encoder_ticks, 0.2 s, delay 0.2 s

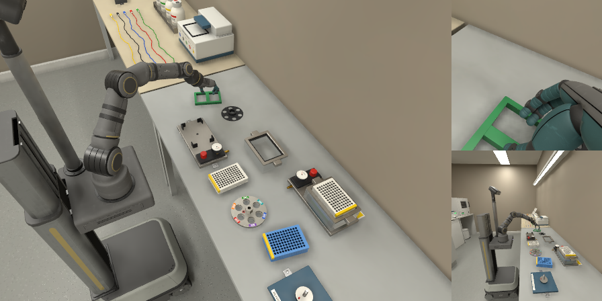R joints -49 41 -23 77 -11 29 71, 588 304 895, 10 31 -94, 94 -34 -1, 35, tips 13 16 104, 18 63 105, 3 63 105. Torso joints 475. Base. Camera 117 -798 1820, 30 59 -75, 89 -45 1
1493,2520,1790,2920,1918,2381,2855,35,13,16,104,18,63,105,3,63,105,475,0,0,2048

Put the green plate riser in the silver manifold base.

1493,2528,1791,2921,1917,2373,2855,35,13,16,104,17,64,105,3,63,105,475,0,0,2048
